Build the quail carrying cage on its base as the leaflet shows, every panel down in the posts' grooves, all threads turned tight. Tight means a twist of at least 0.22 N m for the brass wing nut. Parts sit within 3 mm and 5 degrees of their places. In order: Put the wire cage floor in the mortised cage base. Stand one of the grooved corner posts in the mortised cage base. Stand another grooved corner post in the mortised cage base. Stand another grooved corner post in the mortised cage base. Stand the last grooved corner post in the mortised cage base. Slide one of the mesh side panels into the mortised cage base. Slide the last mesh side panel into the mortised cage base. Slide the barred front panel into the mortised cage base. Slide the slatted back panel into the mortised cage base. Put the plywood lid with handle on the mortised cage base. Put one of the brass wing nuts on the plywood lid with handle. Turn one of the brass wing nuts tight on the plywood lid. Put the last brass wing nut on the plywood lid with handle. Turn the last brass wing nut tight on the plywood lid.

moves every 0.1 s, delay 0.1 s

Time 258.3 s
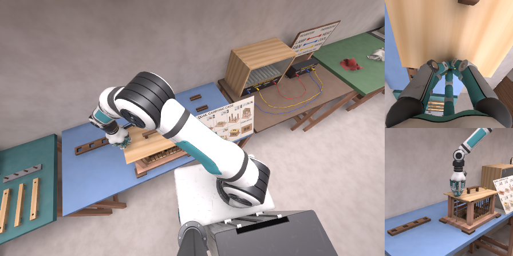C561 R404695334500600500464500407009t500491646i511496648m509512646r492512647l490497648e474566300

R502506499
hold
Rr505493496
hold
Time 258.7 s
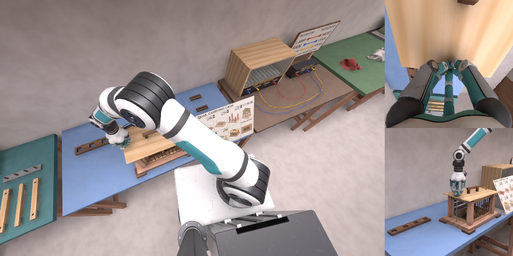C561 R404695334499600500464500407009t500491646i511496648m508511646r492512646l490496648e474566300

Rm495495497
R501502499
R501498500
R500499501
R500502502m496493496
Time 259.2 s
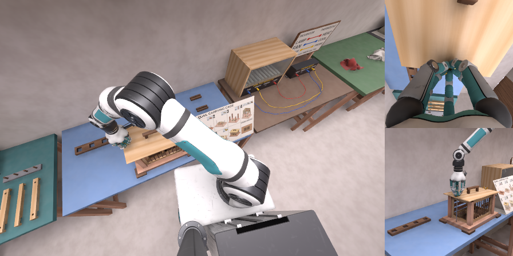C561 R404694334500600500464500407010t500491646i511496648m508512646r492512647l490497648e475566300

R501505501
R501506500
R501507500
hold
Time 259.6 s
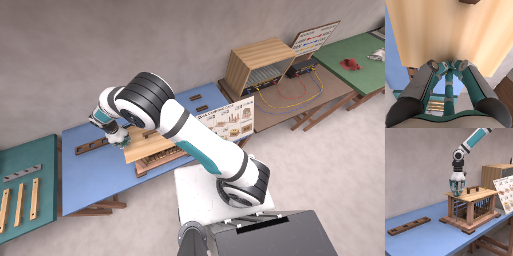C561 R404695335500600500464500407009t500491646i511496648m508511646r492512647l490497648e474567301

Rm495495497
hold
R502505500
R502502499
R501498499
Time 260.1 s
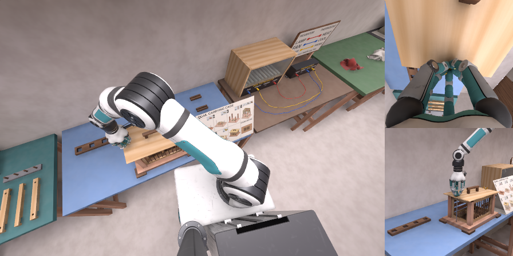C561 R404695335500600500464500407009t500491646i511496648m508511646r492512647l490497648e474567301

R501499498
R502502497t500506497i489503494m496494496r505491495l511504493
R502505498t500507496i488504493m495493495r506490494l513504492
R501506499t500508496i487504492m495492495r507489493l514504491
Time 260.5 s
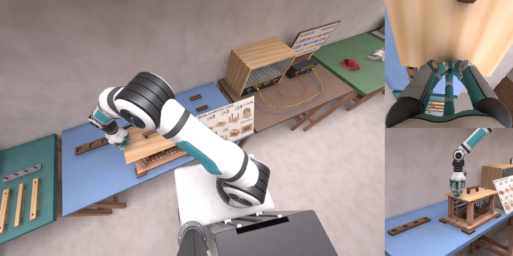C561 R404695334500600500464500407009t500492646i511497647m507511646r492513647l490497648e475566300

Rt500508495i485504491m494491494r507488492l515505490
hold
Rt500508495r507489493l515505491
hold
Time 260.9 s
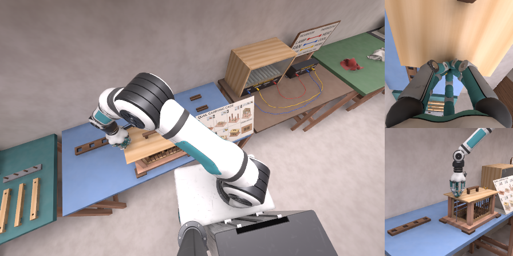C561 R404696334500600500464500407008t500492646i510497647m507511645r492512646l490497647e474567300

R501503500t500510494i483505489m492488492r509486491l518506488
R501507500t500512493i480506487m490486490r510484489l521506486
R501510499t500513492i479507486m490485489r511483488l522507485
R502512499t500514492i478507485m489485488r512483487l523507484
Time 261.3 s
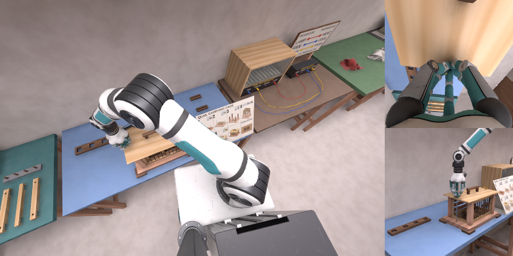C561 R404697334500600500464500407007t500492646i510497647m507510645r492512646l490497648e474568301

R502513500t500514491i477507484m488484487r512482486l524508483
R502513500t500515490i476508483m488483487r512482486l525509482
R502514500500503500500t500516490i475508482m487483487r513482486l526509481
R503515499500519499500t500517489i474509481m487482486r513482485l527509480
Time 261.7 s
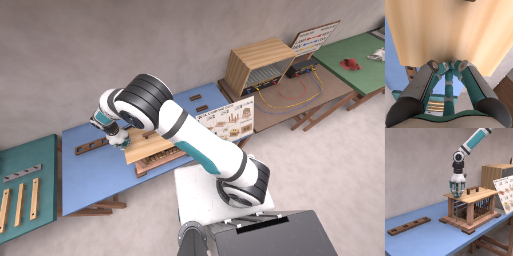C561 R403697334499600499464499407005t500493646i509496647m507510645r493509645l490496648e473568301

R503515499501536499500i473509480m486481485r514481484l528510479
R504515498501544499500t500518488i473510479m485481484r514480483l529509478
R504514498500545499500t500519487i472511477m484480483r514479482l530510476
R504513497500545499500i471511476m483480482r514478481l530510475
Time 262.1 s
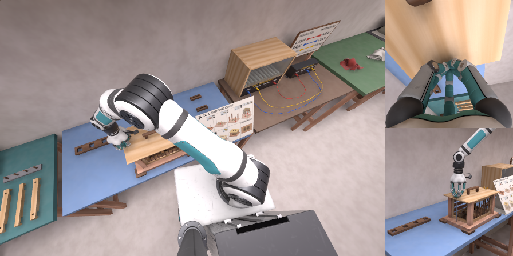C561 R404697334499600500421499438005t500493646i509495647m509509645r495510645l491497648e473568301

R503512497500546499500t500520486i470512475m483479481r515477480l531510474
R503510497500546498500t500520485i469512474m482478480r515476479l532510473
R502509496500546498500t500521485i468512473m482478479r515476478l533510472
R502508496500546499500
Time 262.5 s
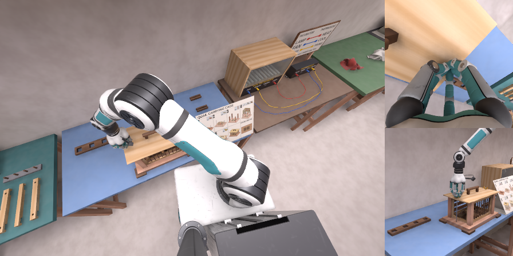C561 R404697333499600500400499494004t500493645i509495647m509509645r495510645l491498647e473568301

R501506496500545499500
R501505496500545499500
R500504496499546499500
R499503497499546499500
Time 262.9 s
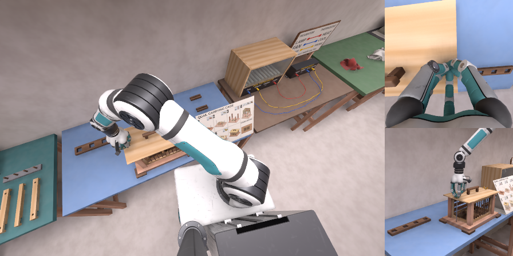C561 R404697332499600501424499565004t500494645i509495647m508509645r495510645l491498647e474567300

R499503497499546499500r516475478
R499503497499546500500
R498503498499545500500
R498503499499545500500
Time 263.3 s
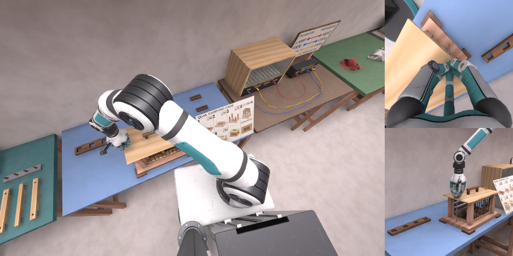C561 R404697332499600500475499597004t500494645i509496647m508509645r495511645l491498647e473567300

R498503499499546500500
R498503499499546500500
R498503500499546500500
R498502501499546501500
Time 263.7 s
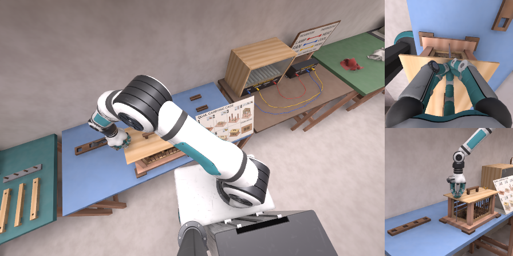C561 R403697332500600501550499587004t500494645i509496647m508509645r495511645l491498647e473568300

R499501501499546501500
R499501502499546501500t500519486
R499500502500545501500
R500499502500545501500
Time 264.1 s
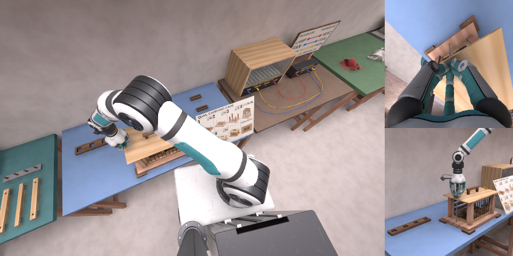C561 R403697332500600500594499535004t500495645i509496647m509509645r495511646l491499647e473568300

R500499502499543501500
R501499502499527501500
R501499501500509501500r515474477l532508473
hold
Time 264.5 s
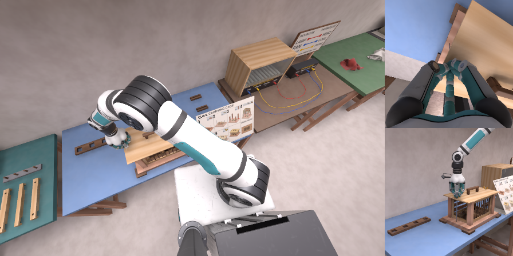C561 R403697333501600500599499487004t500495645i509496647m509509645r496511646l491499647e473569300

hold
Rt500505495i486506490m493491492r505490492l515503490
Rt500492500i506499501m503505500r497505500l495497501
R501499501
Rt500492500i506500501m504504500r496504500l495497501
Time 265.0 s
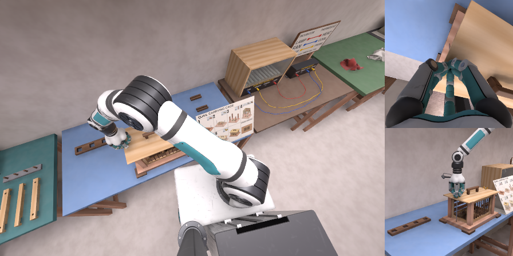C561 R403697333500600500599500486010t500490645i511495647m509511645r495513645l489498647e473569300

Rt500490500i506501500m505504499r495504500l495497500
Rt500489501i507503500m504504499r498501500l495498500
Rt500488502i508504500m503505499r501499500l494498500
Ri507506499m503505499l494498500
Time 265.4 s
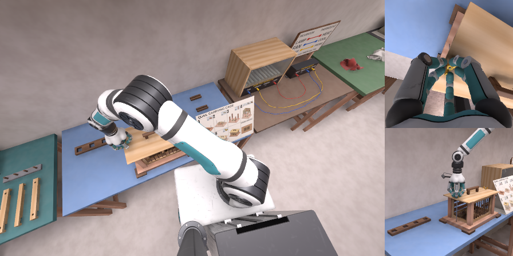C561 R403697333500600500599500486026t500478645i516493647m514516644r491517645l484495648e473568300

Rt500495501i505507499m503505499r502498500l494498500
Ri500508498m504506500r501498500l494498499
Ri494506498m505507501r501497500l494498499
Ri493499500m506508501r501499500l495498499
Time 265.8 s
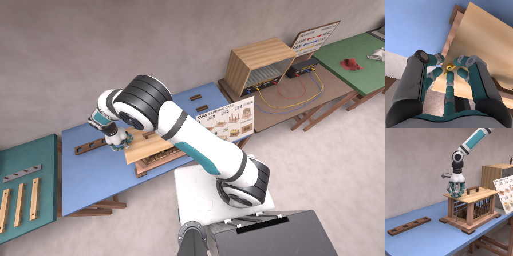C561 R403697333500600500599500487032t500472646i523498647m517521643r493516646l478493647e473568300

R501500499500496500500i491493500m505506501
R502497497500478500500i491493500m503504501
R503494495500458500500i490493498
R503492495500450500500i489497496
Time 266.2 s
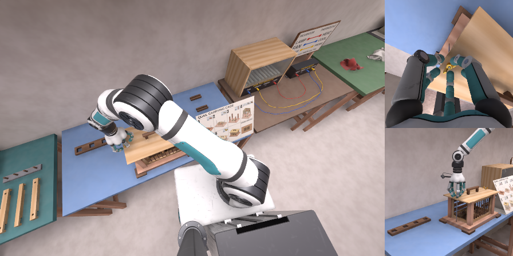C561 R403696333500600500599500510038t500472646i516492648m523528644r493515646l473491646e474568300

R502491498500449500500i498501498m499501501r499499500
R503493499500450500500i502504499r498499500
R504495500500450500500i505504501m499500501r498499501
R503497500500450500500m499500501r498499501
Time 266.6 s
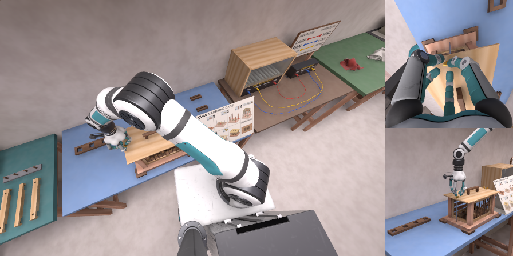C561 R404692332500600500563500577039t500472646i512493646m522530645r492514646l473491646e475565299

R503499500500450500500
R503500500500450500500
R503501501500450500500
R502501502500450500500
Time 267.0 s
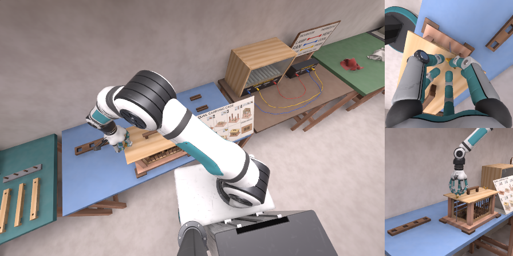C561 R405692332500600500491500600039t500472646i515495646m522530646r491513647l473491646e476564299

R502500502500450500500
R502500501500450500500
R502500501500450500500
R501501502500450500500
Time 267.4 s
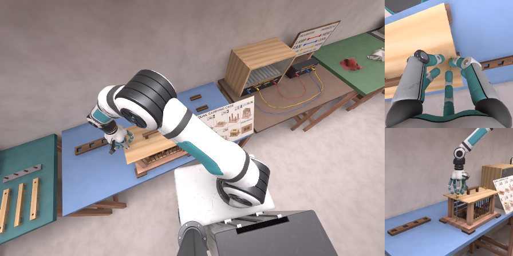C561 R405692333500600500431500572039t500472646i515495646m522530646r491513647l473491646e476564299

R500501502500449500500
R500500501500449500500
R500500501500450500500
R500504501500450500500
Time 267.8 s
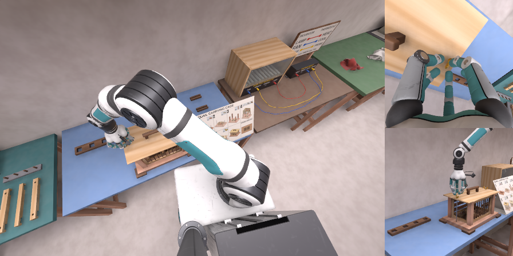C561 R405692334500600500400500492038t500472646i515495646m522530646r491513647l473491646e476565300

R500510501500450500500
R500512500500470501500
R501511500501510501500
R503509499501540500500
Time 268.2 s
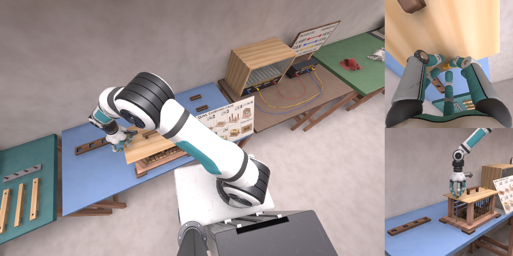C561 R404696334500600500417499444038t500472646i515495646m522530646r491513647l473491646e475567300

R503505498500549500500
R503501498499550500500
R502500498500550500500
R502500498500550500500i501501500
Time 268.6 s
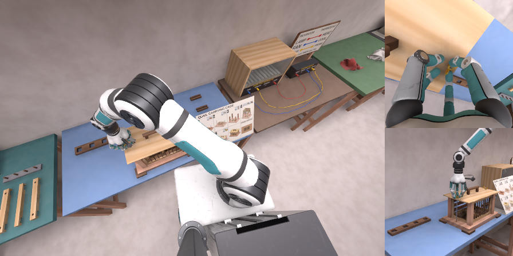C561 R405697334500600500401500515039t500472646i514493647m522530646r491515647l473491646e474568301

R502500497500551500500i503505500r498495498
R501500497500551500500i504509500r496490497
R500500498500550500500r497488496
R500500498500550501500i505508501r498486495
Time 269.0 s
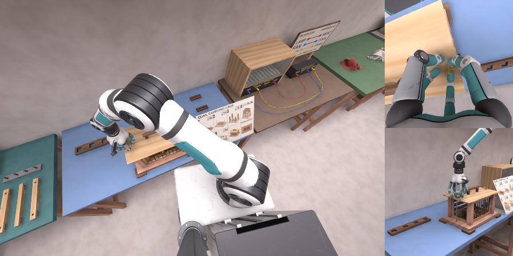C561 R405697333500600500432500574040t500472646i514491646m522530646r493518647l473491646e474567300

R500500498500551501500i505508501r499486495
R500500498499551500500
R499500498499551500500
R499500499500551500500
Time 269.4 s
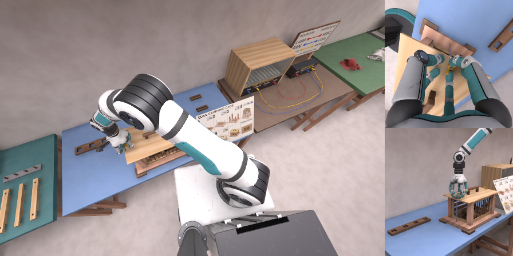C561 R405697332500600500503500600039t500472646i515492647m522530646r491514647l473491646e474567300

R499500499500550500500
R499500499500550500500
R499500500500551500500
R499500501500551500500
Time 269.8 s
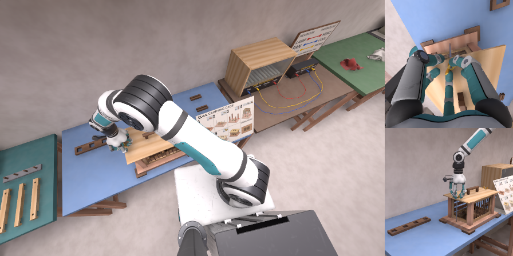C561 R404697332500600500578500562038t500472646i515493647m522530646r491514647l473491646e473568300

R499500501500551500500
R499500501500549500500
R500497501500520500500
R502493499500479500500
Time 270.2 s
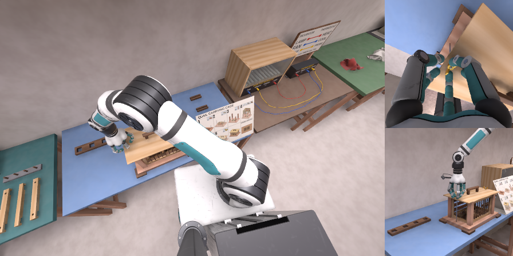C561 R403697332500600500600500497039t500472646i515493647m522530646r491514647l473491646e473568300

R502490499500456501500
R502489499500450501500i498501499r501502500
R503492499501450500500i495498498r502508502
R504495499501450500500i496497499r501509503
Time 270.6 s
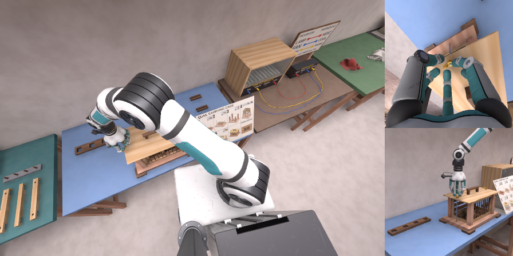C561 R403693332499600500581501558036t500472646i518497647m522530646r491508645l473491646e475566299

R504497499500450500500r499503501
R504499500500450500500
R503500500500450500500i501500500
R503500501500450500500r500499500
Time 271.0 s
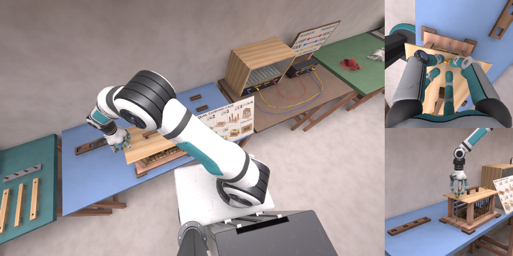C561 R404692332499600500517500598039t500472646i515495646m522530646r491514646l473491646e476564299

R503500501500450500500
R502501501500450500500
R502501501501450500500
R502500502501450500500
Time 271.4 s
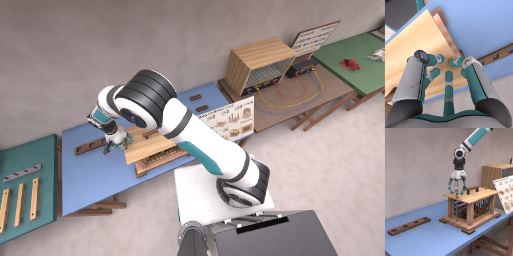C561 R405692332499600500444500583038t500472646i516495646m522530646r491513646l473491646e476564299

R501500502500450500500
R500501502500450500500
R500501501500450500500
R500500501500450500500
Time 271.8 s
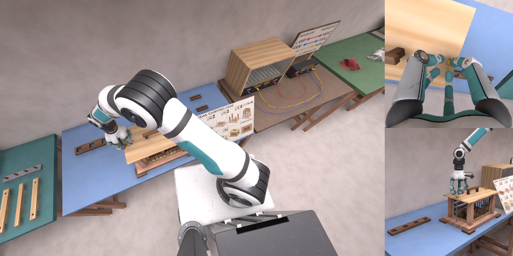C561 R405692333499600500404500529038t500472646i516495646m522530646r491513646l473491646e476564299

R500502501501450500500
R500507501501450500500
R500511501500453500500
R500508500500471500500
